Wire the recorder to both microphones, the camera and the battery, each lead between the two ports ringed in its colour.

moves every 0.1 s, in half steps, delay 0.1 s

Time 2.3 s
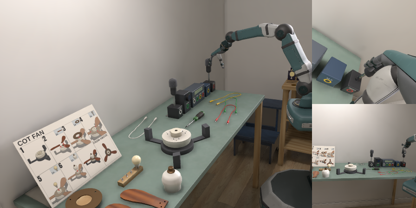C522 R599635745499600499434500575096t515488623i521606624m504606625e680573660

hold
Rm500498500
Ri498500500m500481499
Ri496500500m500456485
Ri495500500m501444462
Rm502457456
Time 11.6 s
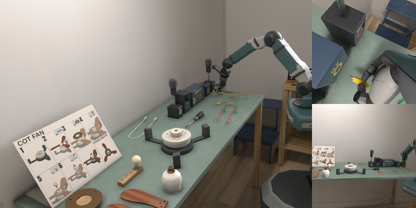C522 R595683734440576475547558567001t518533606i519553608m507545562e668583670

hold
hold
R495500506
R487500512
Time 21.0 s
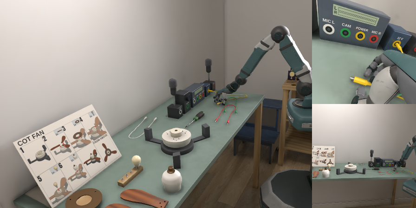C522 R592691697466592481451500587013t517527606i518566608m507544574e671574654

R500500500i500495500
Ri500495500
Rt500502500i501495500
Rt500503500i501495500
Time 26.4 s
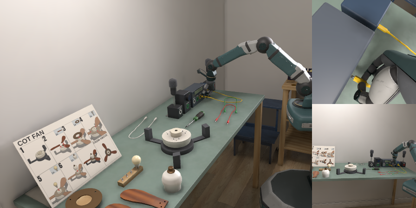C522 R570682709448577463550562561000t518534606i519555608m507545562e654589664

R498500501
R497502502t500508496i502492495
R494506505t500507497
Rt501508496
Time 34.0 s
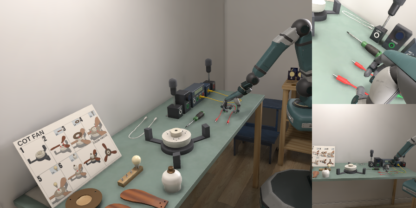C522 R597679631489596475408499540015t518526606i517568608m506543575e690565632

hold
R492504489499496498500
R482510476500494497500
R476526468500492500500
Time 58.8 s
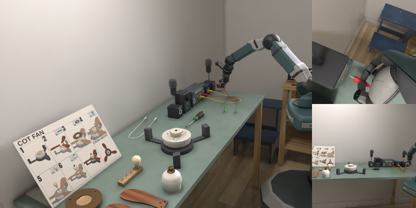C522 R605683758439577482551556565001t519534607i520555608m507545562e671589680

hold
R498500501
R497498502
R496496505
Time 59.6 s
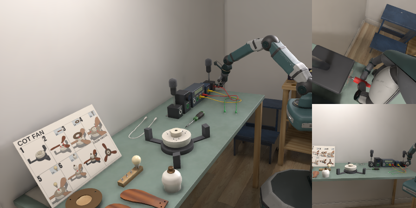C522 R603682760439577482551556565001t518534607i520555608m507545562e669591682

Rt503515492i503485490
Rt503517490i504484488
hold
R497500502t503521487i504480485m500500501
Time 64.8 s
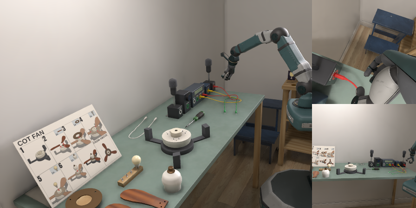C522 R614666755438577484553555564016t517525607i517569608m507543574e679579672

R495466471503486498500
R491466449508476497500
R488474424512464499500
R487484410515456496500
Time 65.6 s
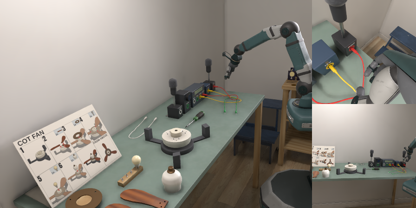C522 R611658728452583472521542588016t517525607i517569608m507543574e686569654

R482510403521446494500
R482512403522444496500
R481514402522444496500
R480516400522444496500
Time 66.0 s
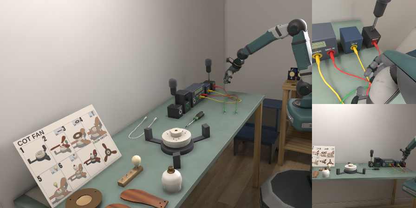C522 R608661708467589470484527595016t517525607i517569608m507543574e691566644

R481520399523444497500
R481522399523444497500
R483528398523446497500
R482536400522448499500
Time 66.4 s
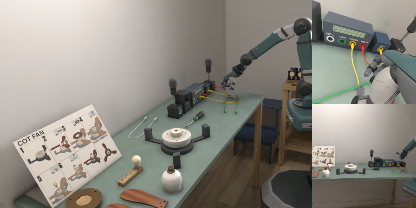C522 R606665688482595476447511584016t517525607i517569608m507543574e695565638

R484544412517456500500
R487550430513468500500
R490544457506482501500
R496532478503492500500
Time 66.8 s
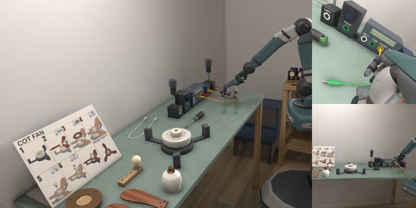C522 R603674671489598484422501563016t517525607i517569608m507543574e694565636

R498516491500498500500
hold
R499500498
hold
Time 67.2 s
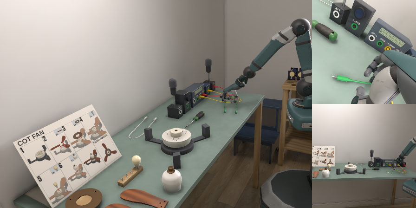C522 R603679668489598485420501560016t517525607i517569608m507543574e691565637

R497500500
R487504492500498500500
R476510485500494500500
R469526479501492502500
R466542475500492503500
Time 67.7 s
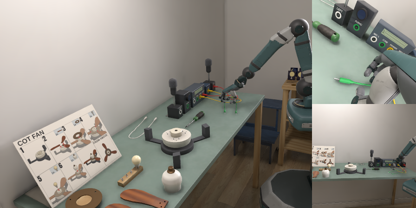C522 R600680667490598485419501559016t517525607i517569608m507543574e689566638

R477546483
R488540491
R498532497
R500524500
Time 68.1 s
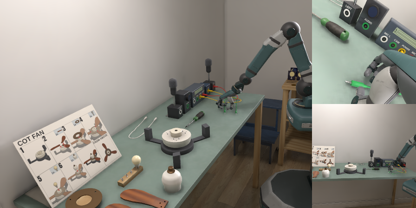C522 R595688664489598484417500556016t517525607i517569608m507543574e679569641

R500514500
hold
hold
R500502500t500499500
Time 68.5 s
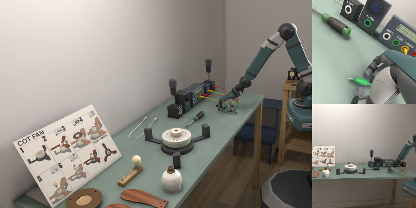C522 R595692663489598484417500556016t517525606i517569608m507543574e676570642

R500504500
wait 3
R500500500t500504501i500495500
hold
Ri500495500
Rt500503500i500495500
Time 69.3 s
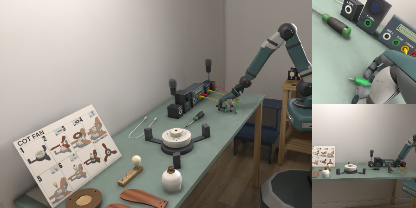C522 R595692663489598484417500556011t517528607i518565608m507543574e676570641

Ri500495500
Rt500503500i500495500
Rt500503500i500495500
Rt500504500i500495500
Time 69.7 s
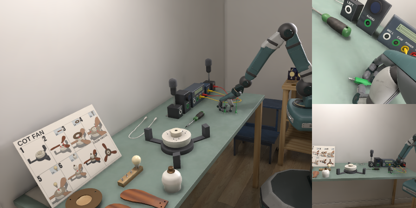C522 R595692663489598484417500556006t517530606i518559608m507543574e676570641

Ri500495500
Rt500499500i500499500
Rt501505497i501494496m500500499
Rt502512493i503489492m500500497
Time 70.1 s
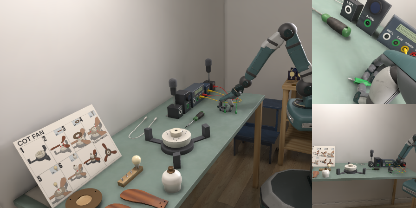C522 R595692663489598484417500556003t517532607i518557608m507543574e676570642

Rt502516491i503486490
R500494500m500500497
R500488500t501514493i501487493m500500497
R500480500t501509496i501490496m500500497
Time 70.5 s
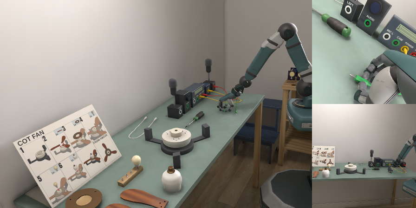C522 R595691663489598484417500556000t518535605i520555606m507543570e676570641

R500474500t500505498i500493498m500500497
R500466500m500500497
R500464500t500506497i500493496m500500497
R500466500m500500497
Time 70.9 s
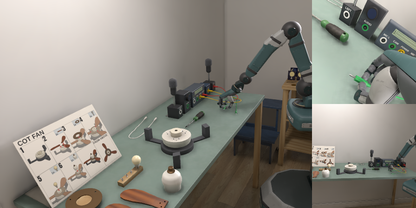C522 R595685663489598484417500556000t518535606i519555608m507543566e681568640

R500472500
R502484499
Rm500501498
R500500500
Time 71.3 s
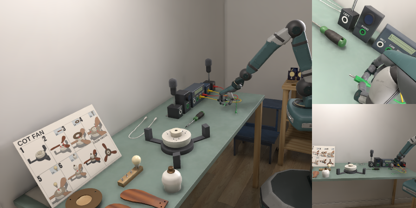C522 R595680663489598484417500556000t518535606i519555608m507543564e685566638

hold
R500498500
R500486500
R498470501
R494442502497504500500
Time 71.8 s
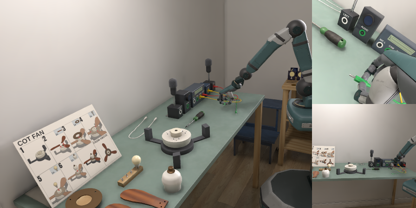C522 R595678663489598484417500556000t518535606i519555608m507544562e686566638

R486418501492510499500
R477410500483520498500
R468414501476530498500
R461428502470538497500
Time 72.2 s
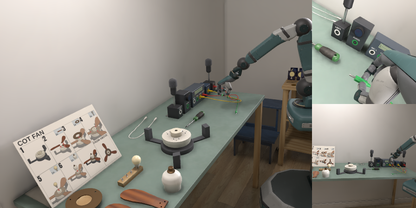C522 R592661663488596476423506564000t518535606i519555608m507544562e694565635

R458442501466544498500t500507496i502492495m500501500
R457462503465550497500t500509495i502490494
R454476502464554495500t500510495i502489493
R454490502464556495500t501512494i503487492
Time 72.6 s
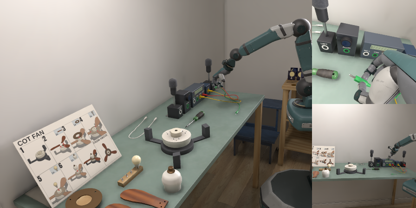C522 R582650663478588458449526582001t518535606i519555608m507545562e691565636

R456502501466556495500t501514493i502486491
R457512500468556494500t502515491i501485490
R456522501470556493500
R454534499472556493500
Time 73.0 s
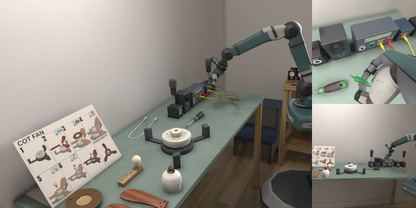C522 R572651663463578450486549586000t518535606i519555608m507545562e681568639

R454542499474554492500
R456552501478550491500
R452562503481548492500
R452574506485542494500
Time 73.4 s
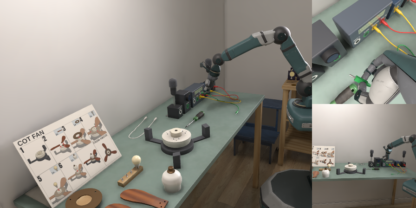C522 R562660663448572454522563574000t518535606i519555608m507545562e667573642

R455582507488536494500
R460578507492526496500
R467566510496516498500
R478548511498508501500t501513493i502487491
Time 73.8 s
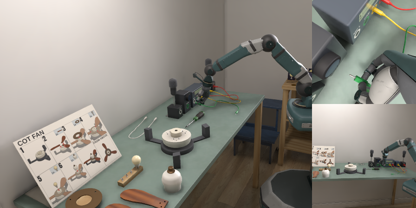C522 R552677665441571461541568562000t518535606i519555608m507545562e653583645

R487532510500504500500t501509495i502490494
R494516505500502500500t501506497i501493496m500500499
hold
hold
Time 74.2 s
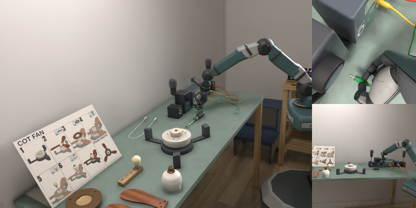C522 R549683666440571462543568560001t518535606i519555608m507545562e648588646

Rt500506497m500500501
hold
R494502505
R486504511500502500500
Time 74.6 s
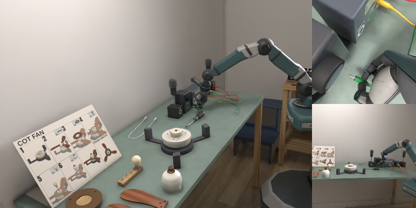C522 R549683666440571462542568560001t518534606i519555608m507545563e648588646

R476504515
R475502517
R481500514500502500500
R487500510
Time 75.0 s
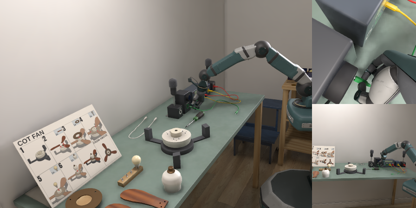C522 R545684670440571463543568560001t518534606i519555608m507545563e645592648

hold
hold
R497496502t501508496i501491495
R495494504t501510495i501490494
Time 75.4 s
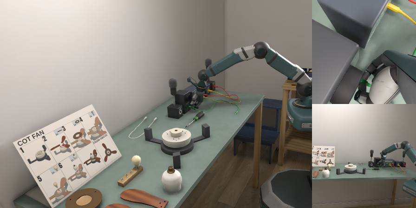C522 R544684670440571463544568559001t518534606i519555608m507545563e644593648

R492494503t502511494i503488493
R491494504t502513493i503487491
Rt503514492i503486490
R495498504t504515492i503485490
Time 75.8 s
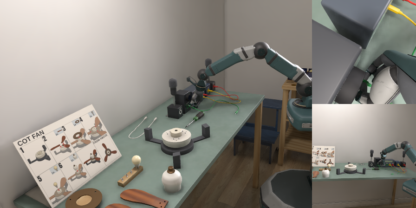C522 R543683671440571463543568559000t515535606i519555608m507545563e643593648

hold
hold
hold
hold
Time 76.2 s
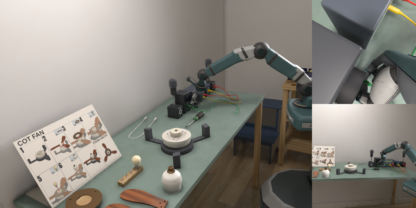C522 R543683671440571463544568559000t515535605i519555608m507545563e643593648

hold
R492498506t505517490i503482487
R489498508t506521486i504479483
R486496511t507522486i505478483
R486496511500502500500t508523486i505477482
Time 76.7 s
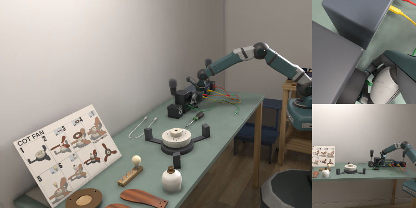C522 R542683671440571463543568559000t514536605i519555608m507545563e643594649

hold
hold
hold
R497500502t514522486i505479483
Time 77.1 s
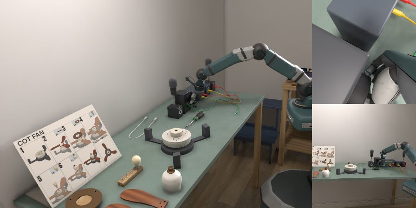C522 R541682673439570464544568559000t509537604i519553607m507545563e642595649

hold
hold
hold
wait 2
R495498504
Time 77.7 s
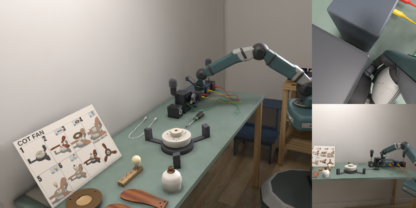C522 R541682673439571464544568559000t509537604i519553608m507545563e642595649

R494498505t515523485
R490498507
R488498507
R488496507
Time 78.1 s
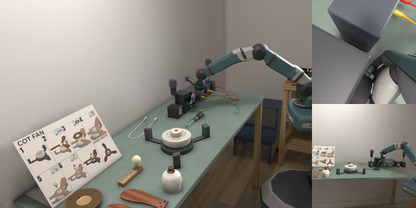C522 R541683673439571464544568559000t509537604i519553608m507545563e642596650

R486494505
R487496502
Rt513521487
hold
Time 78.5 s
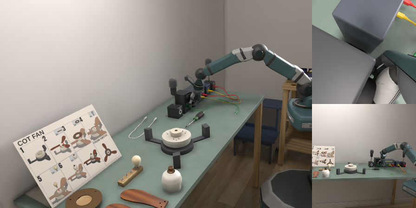C522 R539682674439570464543568559000t507538604i520552607m507545563e641596650

hold
Rt515523486i505479483
R497500500t515522487i505480484
R510504493t515520489i504481486
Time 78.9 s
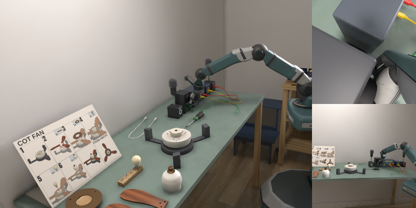C522 R539682674438570464543568559000t505539603i520550607m507545563e641596650

R522506483499498496500t516520490i504485488
R527504482t516513496i501495496
R525500486t516507500i499504502
R522500486500498500500t512493506i497516510m500499503
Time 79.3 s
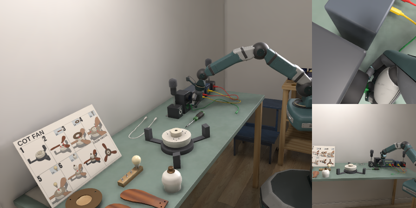C522 R542682671439570464543568559000t506549600i523535597m507545563e643593649

R524500485m500498506
R525500483499498498500t506494504m500498508
R522500486499498498500t506495504m500499507
R513500490m499500505
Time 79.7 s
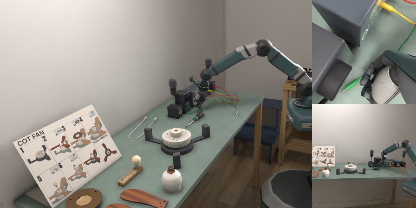C522 R547683668440570463543568559000t511548603i521541601m507543568e647589647

hold
Rm500500502
R500500500500500500500t506495503
Rt505494503i499510506
hold
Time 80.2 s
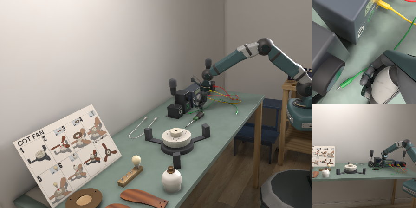C522 R549683667440571463543568559000t512548603i521542602m506543573e648588646

Rt505493503i500511506
Rt504493503
Rt504492503i501511506
Rt503492503i501511506
Ri502511506
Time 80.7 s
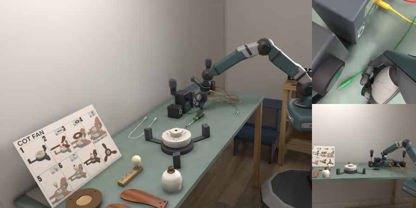C522 R549683667440571463543568559000t512548603i521543602m507543573e648588646

Rt502491503i502511506
Ri502511506
Rt502491503
Rt502491503i503510505
